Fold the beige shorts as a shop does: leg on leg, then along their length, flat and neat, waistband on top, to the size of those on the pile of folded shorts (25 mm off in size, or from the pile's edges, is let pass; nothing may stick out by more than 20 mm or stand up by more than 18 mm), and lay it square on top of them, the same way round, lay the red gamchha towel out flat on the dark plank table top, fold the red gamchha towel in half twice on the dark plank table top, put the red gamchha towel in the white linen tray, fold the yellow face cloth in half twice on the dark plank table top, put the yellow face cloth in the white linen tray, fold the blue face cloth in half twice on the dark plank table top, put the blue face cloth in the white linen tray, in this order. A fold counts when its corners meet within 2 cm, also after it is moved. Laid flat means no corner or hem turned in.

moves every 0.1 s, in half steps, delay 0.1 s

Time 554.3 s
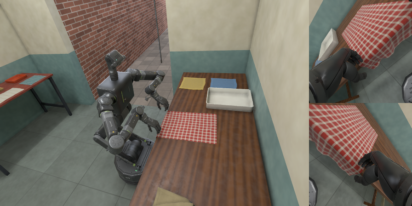C535 R469735487499600492599500487039t515520624i521574625m504574626r488575622l472576610e414692421 L487735554504600508412500547039t515480625i521426625m504426625r487425621l472423609e487693637

R527438481t500498500i500501500m500502500r500502500l500502500 L529438480t500502500i500498500m500498500r500498500l500498500
R534450474t500495500i500505500m500505500r500505500l500505500 L534450474t500506500i500495500m500495500r500495500l500495500
R538470469t500498500i500502500m500502500r500502500l500501500 L536470469t500502500i500498500m500498500r500498500l500498500
R539490464500502500500t500494500i500506500m500506500r500506500l500505500 L539488464t500506500i500494500m500494500r500494500l501494500e519488467
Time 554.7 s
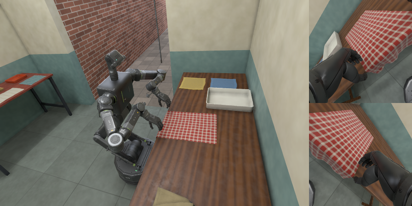C535 R474725483499600492599500487047t515516624i521578625m504578626r488579622l472581610e416686419 L493725550504600508412500547047t515484625i521422625m504422625r487421621l472419609e491689633

R540498460t500498500i500501500m500502500r500501500l500501500 L541496459501498502500t500502500i500498500m500498500r500498500l501498500
R542500455501504502500t500493500i500506500m500506500r500506500l500506499 L544500454501496502500t500506500i500494500m500494500r500494500l501497500
R546500447499504503500t500498500i500502500m500502500r500502500l500502500 L547502451501496502500t500502500i500498500m500498500r500498500l500499500
R549504442499506503500t501494500i500506500m500506500r500506500l500506499e494484494 L550504446503494501500t500506500i500494500m500494500r500494500l500497500
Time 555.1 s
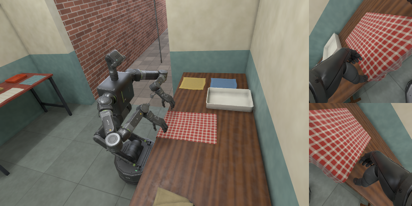C535 R482724476498600492599501485057t514511625i521582626m504583626r488583622l472585609e414684418 L501724542503600508411498546057t515489625i521417625m504417625r487416622l473415609e494688626

R548506440499506504500t501498500i500502500m500502500r500502500l501502500 L550506442503494503500t500502500i500498500m500498500r500498500l500497500
R550508435501508504500t500494500i500506500m500506500r500506500l501503499 L551508437501494504500t500506500i500494500m500494500r500495500l500496499
R550510433501508504500t500497500i500503500m500503500r500503500 L552510435501494504500t500503500i500497500m500497500r500498500l500497499
R544510442499506504500t500496500i500504500m500504500r500504500l500504499 L547510443501494504500t500505500i500496500m500496500r500496500l500496499
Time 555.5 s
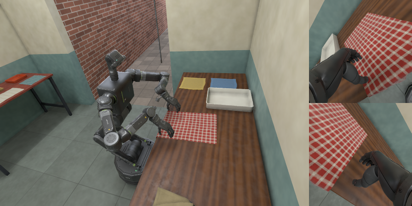C535 R492725463494600492598504481067t515506625i521588626m504588626r487588622l473590609e413681417 L511725530499599510409495542067t515494625i521412625m504412625r487412622l473410609e498688614

R533508458499504503500 L535508457501494502500
R518504477t500498500 L519504479e503494478
R504500494500502500500
hold
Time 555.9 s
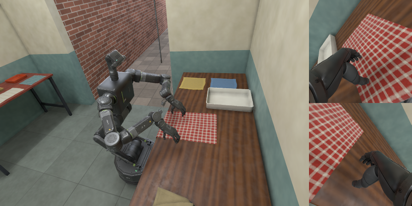C535 R499727454492599493597506478075t515502625i521592626m504592626r487592622l473592608e414681417 L518727521497599511408493539075t515498625i522408625m504408625r487408622l472407608e499688604

hold
hold
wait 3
R499498504
hold
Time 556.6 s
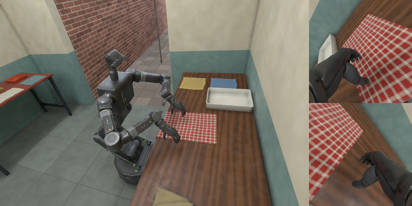C535 R499727454492599493597507477075t515502625i521592626m504592626r487592622l473592608e414681417 L518727521497599511408493539075t515499625i522408625m504408625r487408622l472406608e499688605

R499498503 L501498502
hold
hold
B503501500
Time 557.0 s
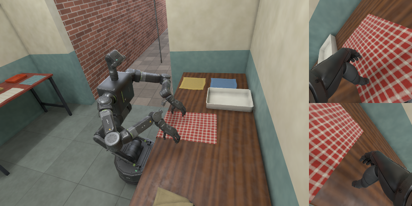C535 R499727454492599493597507477075t515502625i521592626m504592626r487592622l473592608e414681417 L519727521497599511408493539075t515499625i522408625m504408625r487408622l472406608e499688605

B511505500
B522510500
R506500504 B533514500
B543518500
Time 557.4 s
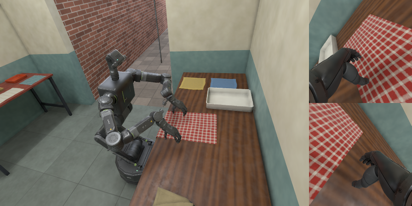C535 R503727454492599493597506477075t515502625i521592626m504592626r487592622l473592608e419681418 L522727521498599511408494539075t515499625i522408625m504408625r487408622l472406608e504688605

B550522500
B555524499
B558526499
B558526500
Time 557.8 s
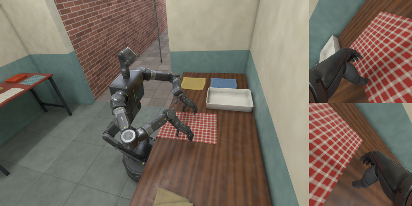C535 R526727457492599493597507477075t515502625i521592626m504592626r487592622l473592608e441681420 L546727524497599511408493539075t515499625i522408625m504408625r487408622l472406608e526688607

B556525500
B552522500
B544519500
B535515500
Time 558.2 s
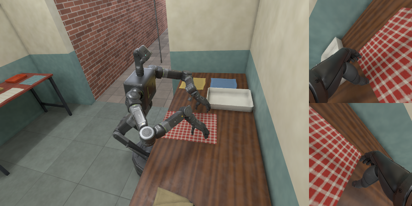C535 R553727459491599493597507477075t515502625i521592626m504592626r487592622l473592608e467681423 L572728526497599511408493539075t515499625i522408625m504408625r487408622l472406608e552688610

B525511499
L494496502 B513506500
hold
hold
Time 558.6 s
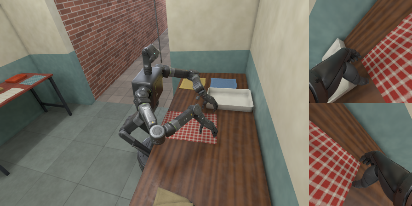C535 R565727460491599493597507477075t515502625i521592626m504592626r487592622l473592608e479681424 L585728527497599511408493539075t515499625i522408625m504408625r487408622l472406608e565687611

hold
hold
hold
hold
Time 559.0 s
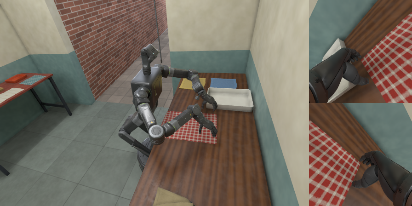C535 R564727460492599493597506477075t515502625i521592626m504592626r487592622l473592608e479681424 L583727527498599511408493539075t515499625i522408625m504408625r487408622l472406608e564688611

hold
hold
hold
hold
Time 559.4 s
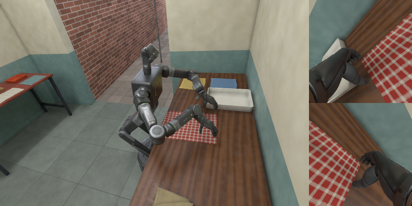C535 R564727460492599493597507477075t515502625i521592626m504592626r487592622l473592608e479681424 L584727527497599511408493539075t515499625i522408625m504408625r487408622l472406608e565688611

hold
R499506503 L499506503
R499514503 L499516503
R499528503 L497528503
R499534503 L497534503
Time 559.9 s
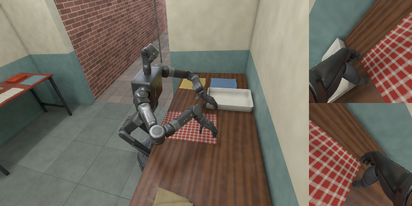C535 R564729460491599493597507477075t515502625i521592626m504592626r487592622l473592608e479682424 L584729528497599511408493539075t515499625i522408625m504408625r487408622l472406608e564688611

R499540503 L497538503
R499538503 L499538503
R498530501 L499532503
R496522501 L499522503
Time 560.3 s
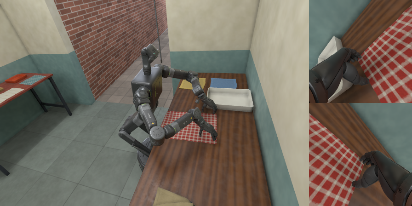C535 R564736461491599493597507477075t515502625i521592626m504592626r487592622l473592608e479685425 L584736528497599511408493539075t515499625i522408625m504408625r487408622l472406608e563692612

R499510503 L496512501
R499504503
hold
hold
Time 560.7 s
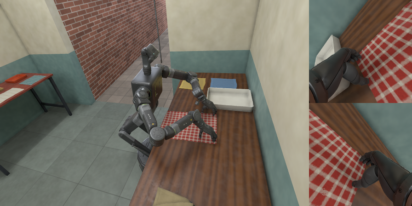C535 R564740461492599493597507477075t515502625i521592626m504592626r487592622l473592608e479687425 L584740528497599511408493539075t515499625i522408625m504408625r487408622l472406608e562694612

hold
R499498503
R499500503 L499500503
R499502503 L499502503
R498502501
R498502501
R498504501 L499502503
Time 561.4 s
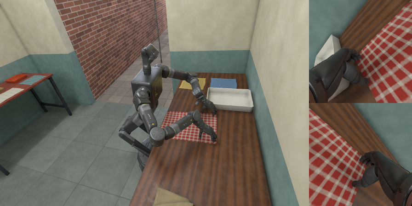C535 R564741461492599493597507477075t515502625i521592626m504592626r487592622l473592608e478687425 L583740528497599511408493539075t515499625i522408625m504408625r487408622l472406608e562694612

R498504501
R498504501 L499502503
hold
L501502502i499500500
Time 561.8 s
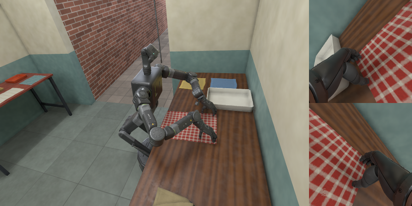C535 R564741460492599493597506477075t515502625i521591626m504592626r487592622l473592608e478687425 L583741528498599511408493539075t515499625i522408625m504408625r487408622l472406608e562694612

R496504501
Ri499501500
hold
R498504501
L499502503501500502500
hold
Ri500501499m501500499
hold
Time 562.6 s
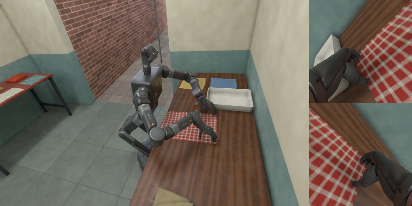C535 R564741461493599493597505478075t515502625i521592626m504592626r487592622l473592608e478687425 L584741528498599511408494539075t515499625i521408625m504408625r487408622l472406608e562695612

R504504499i500502500 L504502501
R511504496 L512502498
R518504492 L520504496
R520504491 L523504494
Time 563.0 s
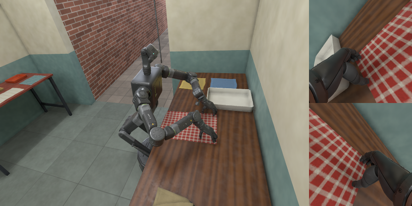C535 R565741460493599493597505477075t515502625i521591625m504592625r487592622l473592608e479687425 L584741527498599511408494539075t515499625i521409625m504408625r487408622l472406608e562694612

R523504493 L525504494i501498500
R523504493 L525504492
R523506493i501504500 L525504492i501497500
R523506493 L525504492
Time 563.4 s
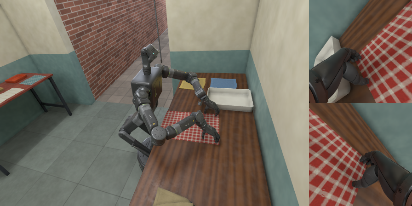C535 R569741459493599493597506477075t515502625i521591625m504592625r487592622l473592608e481688426 L589741526498599511408494539074t515499625i521410625m504408625r487408622l472406608e562694610

R522504491 L525504494i501496500
R520506491 L525504494
R523506493i500504500 L525504492
R523506493i500504500 L523504493
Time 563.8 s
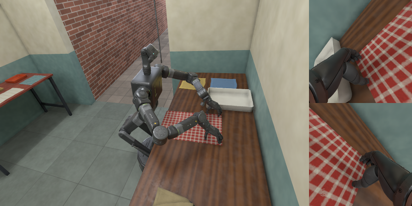C535 R574741457493599493597505477075t515502625i521591626m504592625r487592622l473593608e484688428 L594741524498599510408494539075t515499625i521408626m504408625r487408622l472406608e563693608

R523504493i500504499 L523504493
R520506491i501504499 L523506493
R523504493 L523506493
R521504493 L523504494
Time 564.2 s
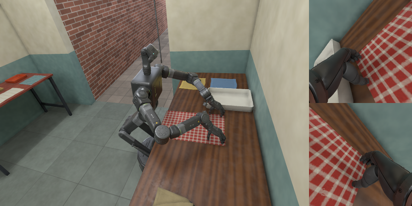C535 R578741455493599493597505477076t515502625i521592625m504592625r487592622l473593608e487688429 L598741522498599510408494539075t515499625i521408626m504408625r487408622l472406608e563693606

R523504493 L525504494i500497499
R523504493 L525504494
R523504493i500502500 L523504493
R520506491 L523504494
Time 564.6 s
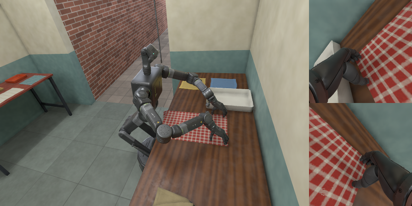C535 R582741454493599493597506477076t515502625i521593625m505592625r487592622l473593608e490688431 L603741521498599511408494539076t515499625i521408625m504408625r487408622l472406608e563692603

R521506493 L523504493i500498500
R521506493 L523504493
R520504491 L523504493
R522506491 L523504494
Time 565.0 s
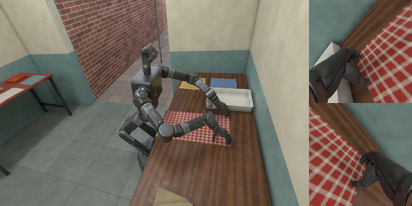C535 R587741452493599493597505477076t515502625i521592625m505592625r487592622l473593608e493688432 L607741519498599511408494539076t515499625i521407625m504408625r487408622l472406608e563692600

R521506493 L523504493i500499501
R521506493 L523504493
R521506493 L523506494
R521506493i501502500 L523506494
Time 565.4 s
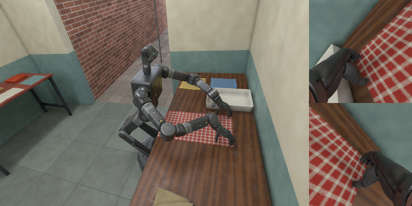C535 R591741451493599493597505477076t515502625i521592625m505592625r487592622l473593608e496688434 L612741517498599510408494539075t515499625i521408626m504408625r487408622l472406608e563691597

R521506493 L523506494
R523506493 L523506494i501497499
R522506491 L523504493
R520506491 L523504493
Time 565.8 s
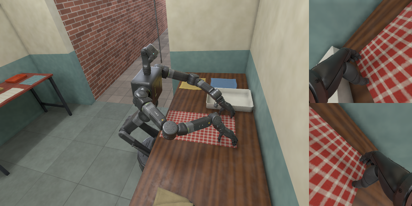C535 R596741449493599493597505477075t515502625i521592625m505592625r487592622l473593608e499688437 L617741516498599510408494539075t515499625i521409626m504408625r487408622l472406608e563690593

R515506495 L517504494
L508504499
Ri500503500 L503504501
R498506501
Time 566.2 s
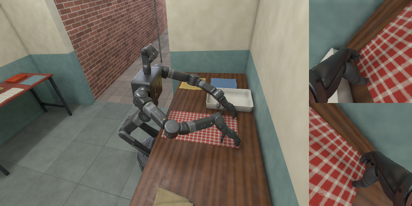C535 R599741448493599493597505477075t515502625i521592626m505592625r487592622l473593608e502688439 L620741515498599510408494539076t515499625i521408625m504408625r487408622l472406608e563689590

hold
R498502501i500503499 L499500503
R498486501 L499484503
R498466501501498502500t500499500i500502500r500499500l499500500 L497464503t500499500i500501500m500501500
R496448506500494500500t500504500i500497500m500498500r500494500l500496501 L487444504499506498500t501497500i500504500r500506500l500505502
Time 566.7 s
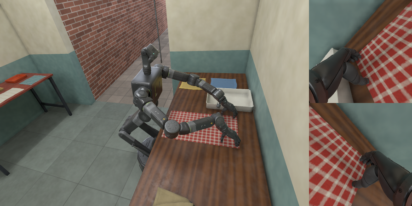C535 R599741448492599493597506477076t515502625i521593625m505592625r487592622l473593608e502688439 L620741515497599511408493539076t515499625i521407625m504408625r487408622l472406608e563689590

R490444514499486498500t500511501i500492501m500496501 L469436508497512497500t500499500m500503500r500503500l500502501
R484452522496476495500t500501500i500499500m499499501r500499500l500501500 L445442512496522495500t500496500i500503500r500504500l500504501
R483462526496468493500t500507500i500495500m500496500r500501500l499502499 L427452515496532493500t501487500i500508501m501505500r500501500e507494565
R490474528496464495500t500498499i500498500m500498500r500501500l499504499 L419470516496536495500t500497500i500502500m500502500l500500501e503500566
